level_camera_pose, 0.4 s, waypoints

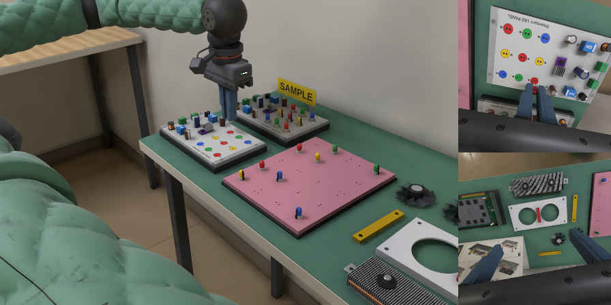R 310 212 420, 0 100 0, -68 0 74, 110. L -20 405 868, -1 100 0, -60 -1 80, 8. Base. Camera 459, -3 50 87, 100 5 0
R578553355500600500432500574110 L495601467499600500440499580008 B500500500

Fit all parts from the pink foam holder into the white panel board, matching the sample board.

R577553355500600500432500574110 L495607467500600500440500580000
